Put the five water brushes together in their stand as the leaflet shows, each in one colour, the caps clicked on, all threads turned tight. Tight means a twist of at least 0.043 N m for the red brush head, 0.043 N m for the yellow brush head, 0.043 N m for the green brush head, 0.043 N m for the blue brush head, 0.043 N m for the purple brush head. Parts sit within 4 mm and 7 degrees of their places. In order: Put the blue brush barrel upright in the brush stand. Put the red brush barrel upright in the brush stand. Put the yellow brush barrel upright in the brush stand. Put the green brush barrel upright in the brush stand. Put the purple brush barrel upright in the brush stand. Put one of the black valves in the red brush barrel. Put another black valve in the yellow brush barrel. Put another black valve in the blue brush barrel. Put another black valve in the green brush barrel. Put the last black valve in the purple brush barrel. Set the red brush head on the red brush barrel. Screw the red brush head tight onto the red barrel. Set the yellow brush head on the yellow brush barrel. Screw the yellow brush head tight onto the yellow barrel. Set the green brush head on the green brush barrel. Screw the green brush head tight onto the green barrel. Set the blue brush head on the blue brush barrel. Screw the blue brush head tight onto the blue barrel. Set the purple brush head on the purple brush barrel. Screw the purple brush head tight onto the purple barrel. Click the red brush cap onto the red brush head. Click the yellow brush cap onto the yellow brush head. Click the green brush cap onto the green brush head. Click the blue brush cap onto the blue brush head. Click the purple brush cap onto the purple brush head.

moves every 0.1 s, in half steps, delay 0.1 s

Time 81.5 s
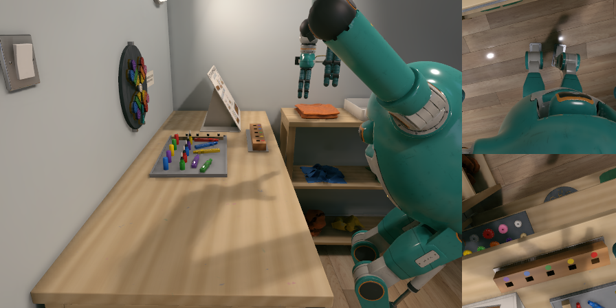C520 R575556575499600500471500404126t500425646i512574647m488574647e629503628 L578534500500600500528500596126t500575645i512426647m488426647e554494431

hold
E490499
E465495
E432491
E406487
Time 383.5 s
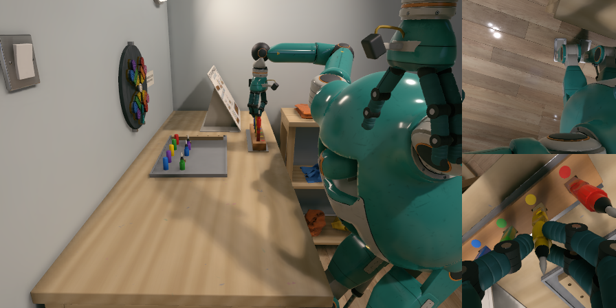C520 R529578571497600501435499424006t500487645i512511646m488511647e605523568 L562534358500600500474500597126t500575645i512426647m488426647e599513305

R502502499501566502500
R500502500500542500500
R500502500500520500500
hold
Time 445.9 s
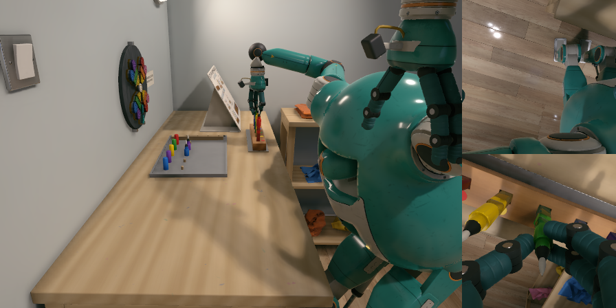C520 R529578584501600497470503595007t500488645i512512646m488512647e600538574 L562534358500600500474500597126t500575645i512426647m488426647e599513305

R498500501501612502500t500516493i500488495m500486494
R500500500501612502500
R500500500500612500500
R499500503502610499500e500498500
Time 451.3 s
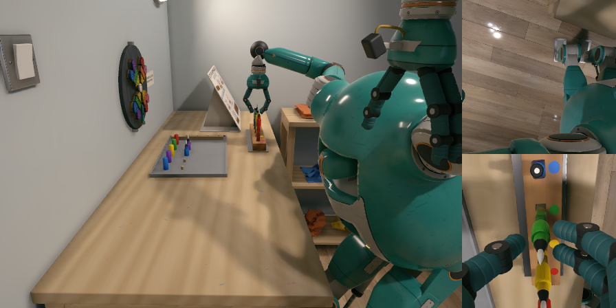C520 R528576584497600500599503510023t500480645i512520646m488519647e600540574 L562534358500600500474500597126t500575645i512426647m488426647e600513305

R501500497498388501500e504492499
R501500497500388500500e501478497
R502498499500388500500
R502500499500388500500
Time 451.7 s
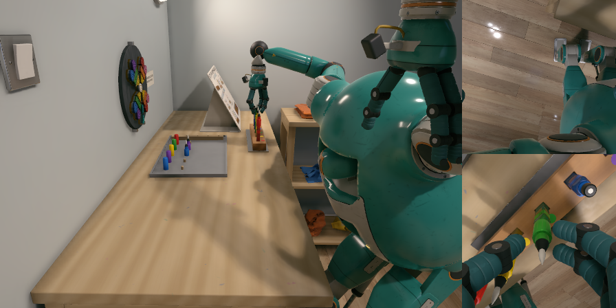C520 R529576584498600498560503580023t500480645i512520646m488519647e600540574 L562534358500600500474500597126t500575645i512426647m488426647e600513305

R502500499500388500500e496502501
R502500499499388498500e497482499
R502500499499388498500
R503500501498390501500
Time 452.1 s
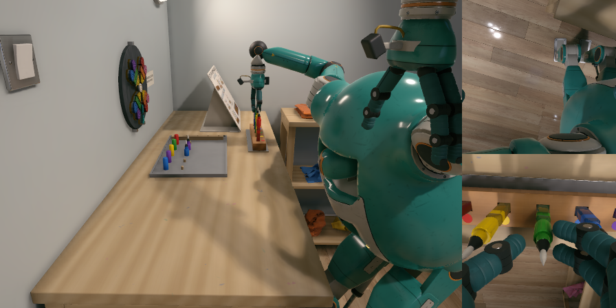C520 R529576584501600498481502598023t500480645i512520646m488519647e600539574 L562534358500600500474500597126t500575645i512426647m488426647e599513305

R503504501498388501500
R503510503499388498500
R501512502499406498500e498500501
R500508500500438500500e508484497
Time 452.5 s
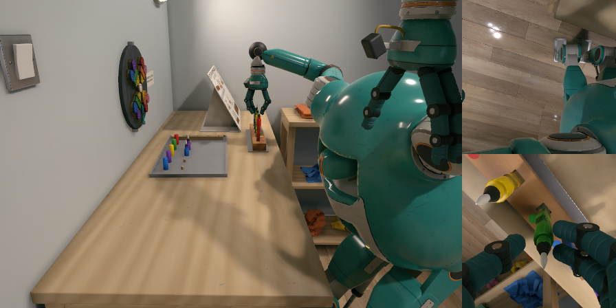C520 R530578584502600499416502554023t500480645i512520646m488519647e599542574 L562534358500600500474500597126t500575645i512426647m488426647e599513305

R500504500500468500500e509480497
R500502500500488500500
hold
R500500500
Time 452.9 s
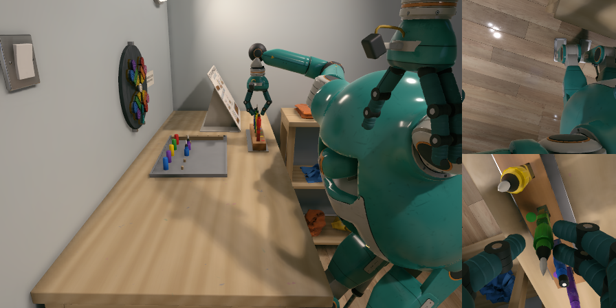C520 R530579584502600500406502534023t500480645i512520646m488519647e600539574 L562534358500600500475500597126t500575645i512426647m488426647e600513305

hold
Rt500505500i500496500m500495500
hold
Rt500505500i500496500m500495500
Rt500505500i500496500m500495500
Rt500505500i500496500m500495500
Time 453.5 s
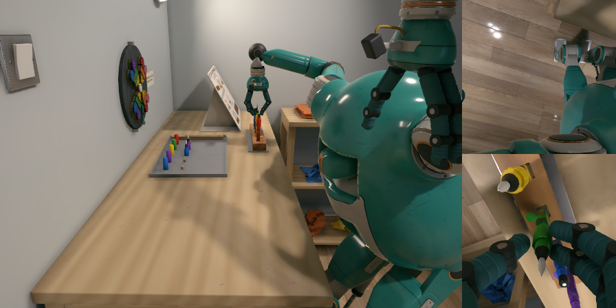C520 R530579584502600500406502535014t500484645i512516646m488515647e600539574 L562534358500600500474500597126t500575645i512426647m488426647e600513305

Rt500501500i500496500m500499500
Ri500495500
Rt500505498i500498499m500495498
Rt500512496i500495498m500491497
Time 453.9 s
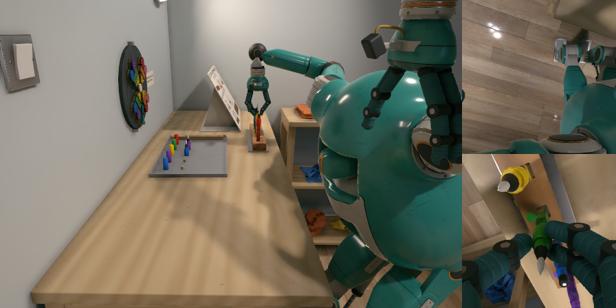C520 R530579584502600500406502535011t500486646i512513647m488514647e600539574 L562534358500600500474500597126t500575645i512426647m488426647e600513305

Rt500514494i500494497m500490496
R500500500500510500500t500512495i500493497
R500500500500528500500i500492497m500489496
R500500500500556500500
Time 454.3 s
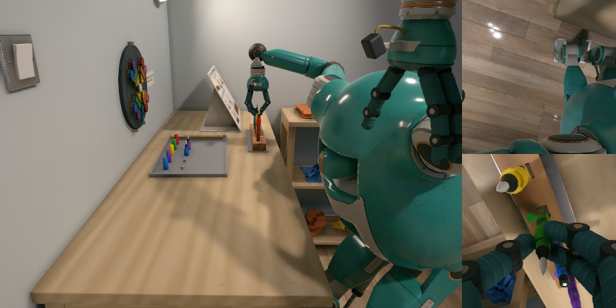C520 R530579584502600499407502537007t500489645i512512646m488513647e600539574 L562534358500600500474500597126t500575645i512426647m488426647e600513305

R499500498500586500500
R497500499500604500500
R497500499502610499500i500491497e507480495
R499500498502612499500t500513494i500490496m500488495
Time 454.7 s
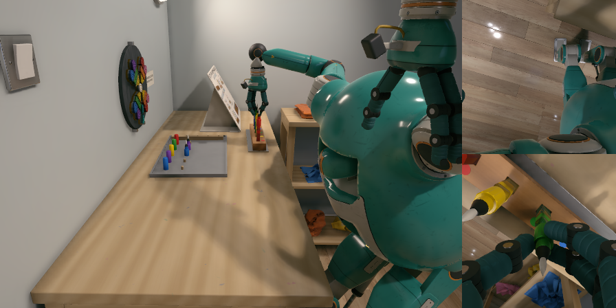C520 R529579584502600498442503582007t500489645i512512646m488512647e600538574 L562534358500600500474500597126t500575645i512426647m488426647e600513305

R497500499503612501500t500515493i500489495m500487495
R498500501503612501500m500486495e503492497
R498500501500612500500e500506500
R498500501500612500500
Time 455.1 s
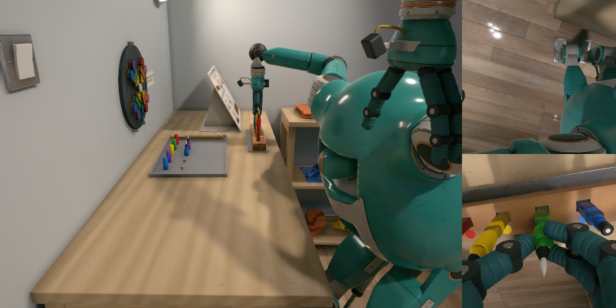C520 R529579584500600498522502598006t500489645i512512646m488512647e601534573 L562534358500600500474500597126t500575645i512426647m488426647e600513305

R499502503502612499500
R499500503502612499500e503508501
R498500501503612501500t500511495i500493497m500490496e499516503
R499502503503610501500
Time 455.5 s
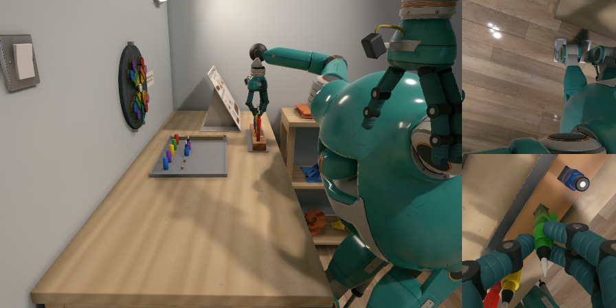C520 R529579584499600498587502550006t500489645i512511646m488512647e601535573 L562534358500600500475500597126t500575645i512426647m488426647e599513305

R501500502502612499500i500494498
R503500501500596500500m500488495e502494499
R502500499500566500500i500498499e497514503
R500500500500500500500t500512494i500498499m500485494e500500500 L500500500
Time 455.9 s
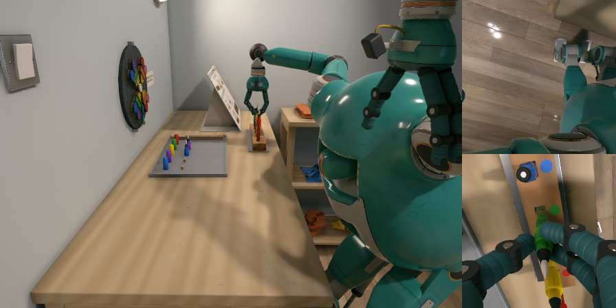C520 R528579585498600500597502475006t500488645i512508645m488514647e602534572 L562534358500600500475500597126t500575645i512426647m488426647e599513305

Ri500499500
Rt500512495
hold
hold
